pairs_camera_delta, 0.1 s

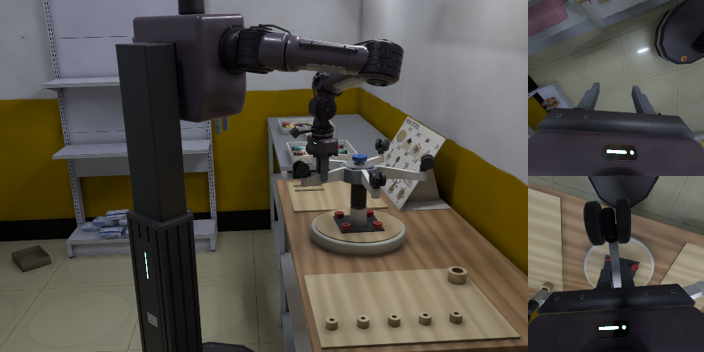R 177 1 1533, 4 95 30, -38 -26 89, 14. L -174 -195 2097, 3 95 30, -35 29 -89, 59. Base. Camera 693, -3 -95 -30

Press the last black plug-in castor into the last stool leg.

R: position x=+0 y=+0 z=-1 rotation rx=+0.1 ry=+0.1 rz=-0.1 grip=+22 | L: position x=+0 y=+0 z=+0 rotation rx=+0.1 ry=+0.0 rz=+0.0 | base forward=+0 left=+0 turn_left=+0.0
